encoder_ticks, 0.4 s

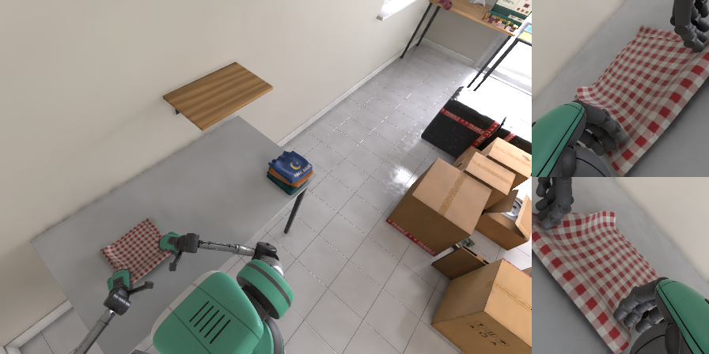R joints 33 32 -29 127 25 -84 26, 503 -108 28, 7 2 -100, 95 31 8, 47, tips 15 16 124, 21 78 126, 4 78 125, -13 78 122, -27 81 110. L joints 96 53 -96 123 44 -59 63, 510 82 26, 6 -2 -100, -94 35 -6, 47, tips 14 -16 124, 21 -77 125, 4 -78 125, -13 -78 121, -28 -80 109. Torso joints 164. Base. Camera 1 42 1225, 32 -51 -80, -75 -65 11
2425,2415,1720,3488,2331,1088,2344,47,15,16,124,21,78,126,4,78,125,-13,78,122,-27,81,110,3136,2646,956,3446,2547,1371,2766,47,14,-16,124,21,-77,125,4,-78,125,-13,-78,121,-28,-80,109,164,0,0,2048

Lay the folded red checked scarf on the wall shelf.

2421,2416,1720,3486,2330,1093,2343,47,15,16,124,21,78,126,4,78,125,-13,78,122,-27,81,110,3132,2644,956,3442,2543,1374,2766,47,15,-16,124,21,-77,125,4,-78,125,-13,-78,121,-28,-79,109,164,0,0,2048
